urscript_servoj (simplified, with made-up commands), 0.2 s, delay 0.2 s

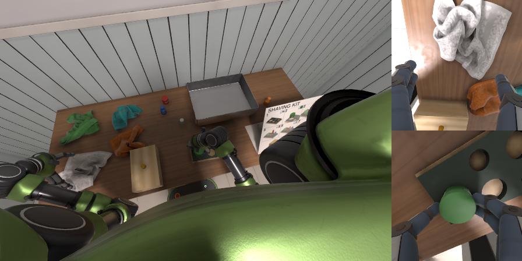R joints -15 -27 134 28 -77 136, 314 -108 56, 0 0 -100, -50 -86 0, 50, tips 0 -34 145, 12 33 146, -12 34 147. L joints 51 4 126 33 -103 139, 368 489 164, 0 0 -100, 100 -8 0, 126, tips 0 75 145, 12 -74 147, -12 -74 147. Torso joints 676. Base. Camera 90 -18 810, 41 -13 -90, -31 -95 0
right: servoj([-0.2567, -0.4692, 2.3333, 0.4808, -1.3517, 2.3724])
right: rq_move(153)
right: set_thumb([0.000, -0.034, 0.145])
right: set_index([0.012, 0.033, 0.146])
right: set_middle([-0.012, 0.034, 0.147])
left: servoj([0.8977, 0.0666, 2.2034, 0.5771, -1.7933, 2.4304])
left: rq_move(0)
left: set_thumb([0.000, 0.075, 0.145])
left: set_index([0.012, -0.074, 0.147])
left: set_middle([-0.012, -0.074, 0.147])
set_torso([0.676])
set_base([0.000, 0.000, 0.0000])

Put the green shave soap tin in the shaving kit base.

right: servoj([-0.2550, -0.4744, 2.3070, 0.4850, -1.3238, 2.3557])
right: rq_move(183)
right: set_thumb([0.000, -0.020, 0.142])
right: set_index([0.012, 0.023, 0.144])
right: set_middle([-0.012, 0.022, 0.145])
set_base([0.000, 0.000, -0.0001])
